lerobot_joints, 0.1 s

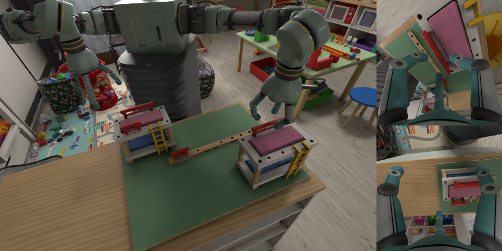R joints 103 23 -84 104 -117 121 131, 448 -63 267, 0 0 -100, 0 100 0, 142, tips 0 -82 147, 71 41 147, -71 41 147. L joints 98 71 -86 84 -133 133 1, 442 509 218, -8 -6 -100, 81 58 -10, 49, tips 0 31 147, 29 -17 147, -29 -17 147. Torso joints 325. Base. Camera 900 417 611, -68 -25 -69, -25 96 -10
{"right_j1.pos": 103.2, "right_j2.pos": 23.3, "right_j3.pos": -83.9, "right_j4.pos": 103.8, "right_j5.pos": -116.9, "right_j6.pos": 120.9, "right_j7.pos": 130.8, "right_grip.pos": 100, "right_thumb_x.pos": 0.0, "right_thumb_y.pos": -81.8, "right_thumb_z.pos": 146.7, "right_index_x.pos": 70.7, "right_index_y.pos": 40.8, "right_index_z.pos": 146.7, "right_middle_x.pos": -70.7, "right_middle_y.pos": 40.8, "right_middle_z.pos": 146.7, "left_j1.pos": 98.0, "left_j2.pos": 71.1, "left_j3.pos": -86.2, "left_j4.pos": 84.1, "left_j5.pos": -133.1, "left_j6.pos": 132.7, "left_j7.pos": 0.7, "left_grip.pos": 35, "left_thumb_x.pos": 0.0, "left_thumb_y.pos": 31.1, "left_thumb_z.pos": 146.6, "left_index_x.pos": 29.2, "left_index_y.pos": -17.0, "left_index_z.pos": 146.5, "left_middle_x.pos": -28.7, "left_middle_y.pos": -16.8, "left_middle_z.pos": 146.9, "t1.pos": 325.4, "forward.pos": 0.0, "left.pos": 0.0, "turn_left.pos": 0.0}

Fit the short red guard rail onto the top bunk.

{"right_j1.pos": 103.1, "right_j2.pos": 23.4, "right_j3.pos": -83.9, "right_j4.pos": 103.7, "right_j5.pos": -116.9, "right_j6.pos": 120.9, "right_j7.pos": 130.7, "right_grip.pos": 100, "right_thumb_x.pos": 0.0, "right_thumb_y.pos": -81.8, "right_thumb_z.pos": 146.7, "right_index_x.pos": 70.7, "right_index_y.pos": 40.8, "right_index_z.pos": 146.8, "right_middle_x.pos": -70.7, "right_middle_y.pos": 40.8, "right_middle_z.pos": 146.8, "left_j1.pos": 97.7, "left_j2.pos": 67.6, "left_j3.pos": -83.4, "left_j4.pos": 90.9, "left_j5.pos": -132.7, "left_j6.pos": 134.4, "left_j7.pos": 10.0, "left_grip.pos": 33, "left_thumb_x.pos": 0.0, "left_thumb_y.pos": 31.4, "left_thumb_z.pos": 146.4, "left_index_x.pos": 27.5, "left_index_y.pos": -15.9, "left_index_z.pos": 146.4, "left_middle_x.pos": -27.0, "left_middle_y.pos": -15.9, "left_middle_z.pos": 146.8, "t1.pos": 325.4, "forward.pos": -0.1, "left.pos": 0.0, "turn_left.pos": 0.0}
